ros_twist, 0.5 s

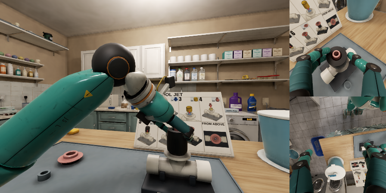R 320 -301 493, 1 0 -100, 0 100 0, 126, tips 0 -75 146, 12 74 147, -12 74 147. L 535 60 156, 67 -39 -63, -60 -78 -16, 48, tips 0 34 146, 12 -26 145, -12 -36 147. Base. Head 20 1. Camera 193 31 255, 94 34 -2, 34 -94 0

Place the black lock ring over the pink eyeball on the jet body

right_twist: {linear: {x: 0.000, y: 0.000, z: 0.000}, angular: {x: 0.00, y: 0.00, z: 0.00}}
right_gripper: {position: 0.126}
right_thumb: {thumb_x: 0.000, thumb_y: 0.000, thumb_z: 0.000}
right_index: {index_x: 0.000, index_y: 0.000, index_z: 0.000}
right_middle: {middle_x: 0.000, middle_y: 0.000, middle_z: 0.000}
left_twist: {linear: {x: 0.003, y: 0.000, z: -0.001}, angular: {x: 0.29, y: 0.50, z: 0.00}}
left_gripper: {position: 0.080}
left_thumb: {thumb_x: 0.000, thumb_y: 0.025, thumb_z: 0.000}
left_index: {index_x: 0.000, index_y: -0.037, index_z: 0.001}
left_middle: {middle_x: 0.000, middle_y: -0.020, middle_z: 0.000}
cmd_vel: {linear: {x: 0.000, y: 0.000}, angular: {z: 0.000}}
head: {pan: 0.00, tilt: 0.00}
